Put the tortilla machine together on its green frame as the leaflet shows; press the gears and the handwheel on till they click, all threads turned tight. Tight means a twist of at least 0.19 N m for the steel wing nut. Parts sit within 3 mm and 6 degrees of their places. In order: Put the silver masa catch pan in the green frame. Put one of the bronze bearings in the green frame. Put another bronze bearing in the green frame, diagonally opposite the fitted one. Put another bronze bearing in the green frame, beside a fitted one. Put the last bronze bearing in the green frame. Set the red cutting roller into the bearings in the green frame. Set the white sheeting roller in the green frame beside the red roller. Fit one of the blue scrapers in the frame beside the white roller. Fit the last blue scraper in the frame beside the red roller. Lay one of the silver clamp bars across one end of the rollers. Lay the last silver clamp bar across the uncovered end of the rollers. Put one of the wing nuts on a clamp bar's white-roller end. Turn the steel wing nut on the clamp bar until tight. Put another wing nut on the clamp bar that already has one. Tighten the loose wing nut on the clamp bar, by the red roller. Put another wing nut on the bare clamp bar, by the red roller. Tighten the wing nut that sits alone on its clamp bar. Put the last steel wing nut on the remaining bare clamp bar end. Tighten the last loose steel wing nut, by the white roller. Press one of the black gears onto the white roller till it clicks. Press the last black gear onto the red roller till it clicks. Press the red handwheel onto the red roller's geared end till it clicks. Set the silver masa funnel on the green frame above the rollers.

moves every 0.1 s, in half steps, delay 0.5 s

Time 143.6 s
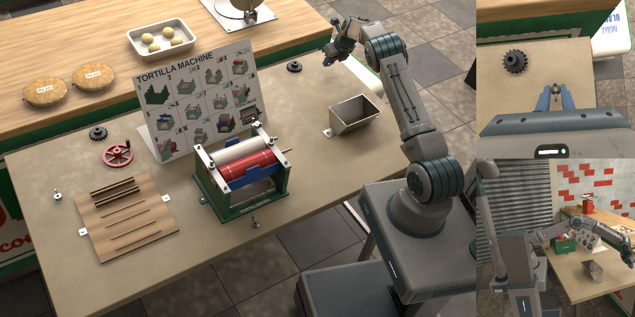C550 R599810634481593533587500549020e611717533

R467472396
R467472396
R467472396
R467474396
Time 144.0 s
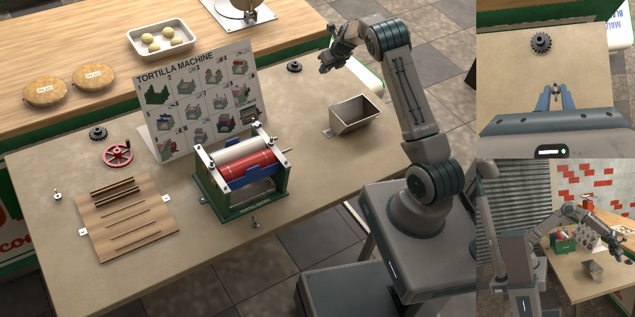C550 R591801610482593533587500549020e605697519

R467474396
R467474396
R467472396
R467472396
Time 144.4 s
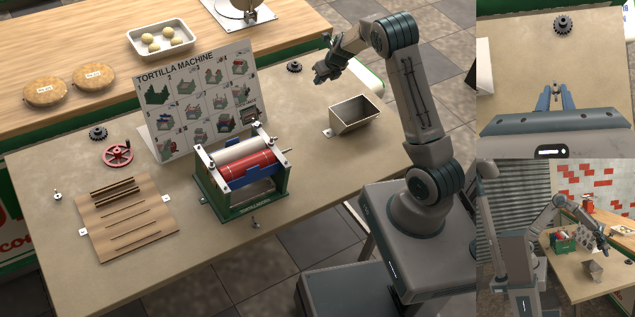C550 R583795588482593533587500549020e603683504

R467472396
R467474396
R467474396
R465474395
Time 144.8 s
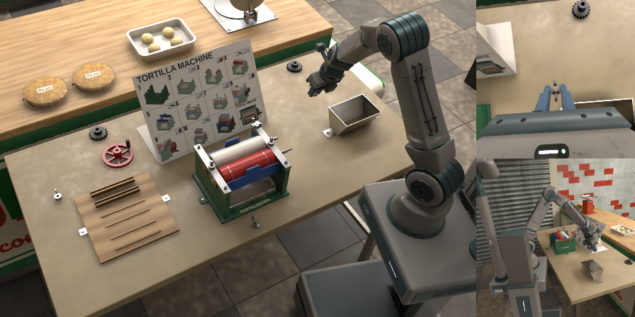C550 R575790566481593533587500549020e602673488

R464472396
R464472396e535482432
R463472394e547482448
R465474395e551484462
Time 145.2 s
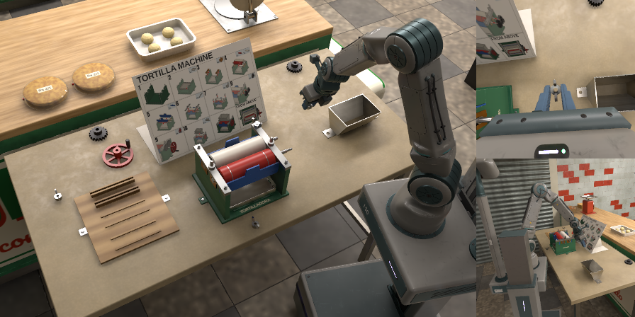C550 R568784544481593533587500549020e602666469

R464474393e549488468
R464476393500500500500e543490475
R465482395
R470492404500500500500
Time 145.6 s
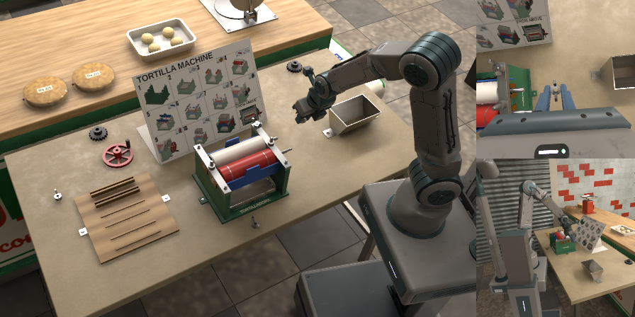C550 R560778522482593532587500549020e607662453

R479510432
R488522462
R494520485
hold
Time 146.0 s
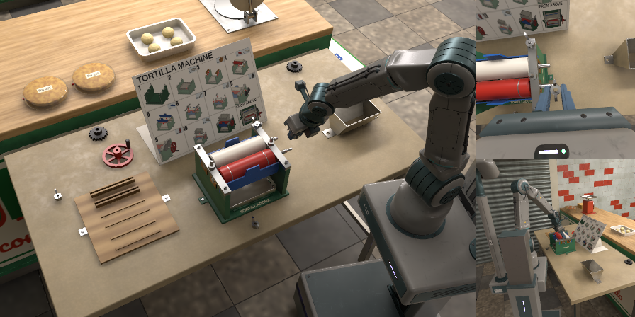C550 R552773500482593533587500549020e617659445

hold
hold
hold
R501514502
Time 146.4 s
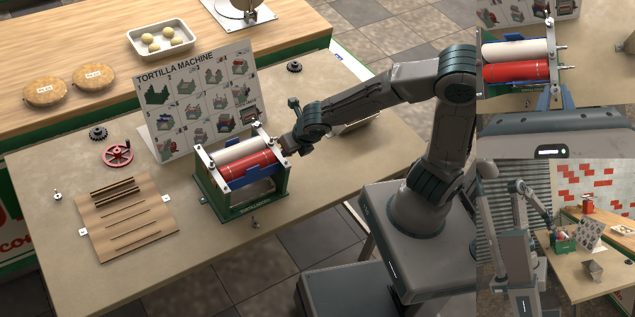C550 R547774486482593533587500549020e616660440

R504530502
R501536502
R500532500
R501520502
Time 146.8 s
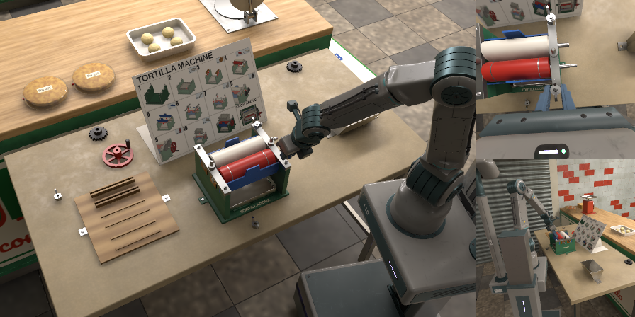C550 R547775485482593533587500549020e615660439

hold
R501504502
hold
R501504502500502500500
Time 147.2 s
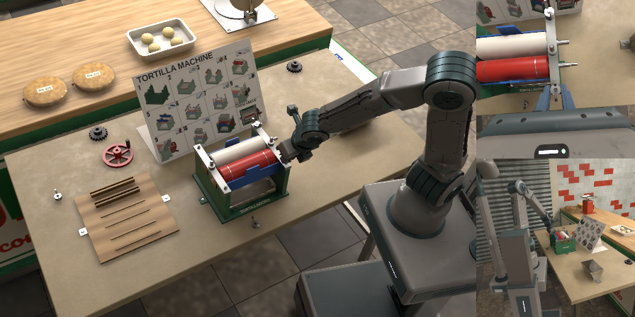C550 R547780485482593533587500549020e610662437

R501504502500510500500
R501504502500518500500
R501504502500526500500
R501504502500530500500
R501504502500528500500
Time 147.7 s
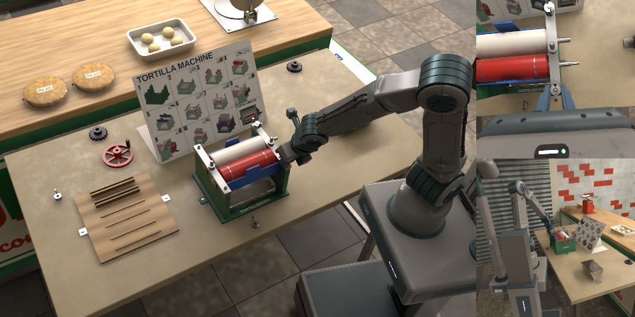C550 R547782485482593533587500549020e608662436

R500504500498522501528
R500504500498514501500
hold
hold
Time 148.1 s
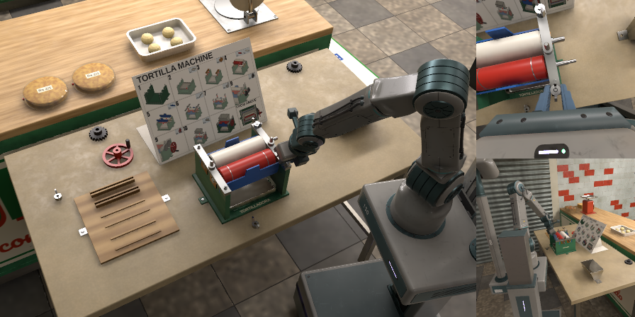C550 R547782485486593535593500536020e606664433

R501498502
R501498502493500497500
R500496500484500494500
R498494501474500494500
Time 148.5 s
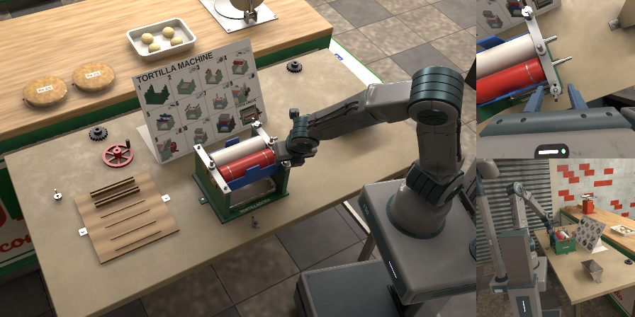C550 R547783485491593536597501523048e603665430

R500492500470500492500
R500492500470500492500
R500492500470500492500
R500494500474500494500
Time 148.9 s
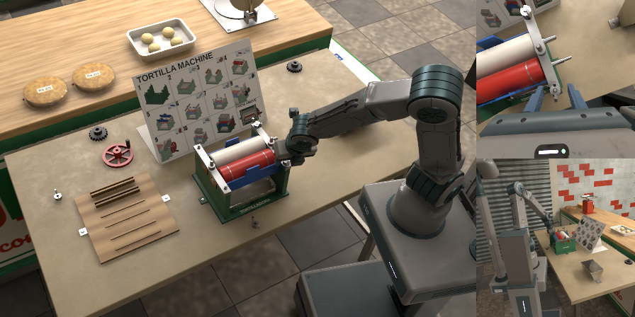C550 R547783485492594533597500523048e603665431

R498494497481498497500
R487498478489494498500
R478500462496492498500
R472500461499490498500
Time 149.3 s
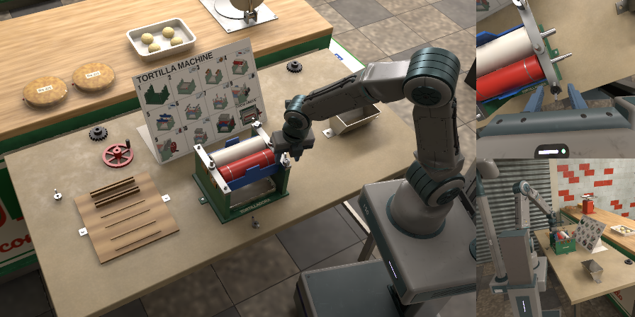C550 R547781485497599512597500523048e603664442

R470500475500488500500
R469500495500488500500
R466502507501488502500
R472500522501490502500
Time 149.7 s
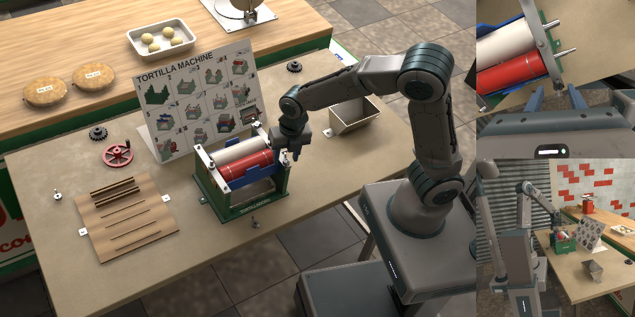C550 R545780482499600500597501525048e601664446

R484500533498490501500
R499500537500488500500
R511500534500488500500
R525500519500488500500
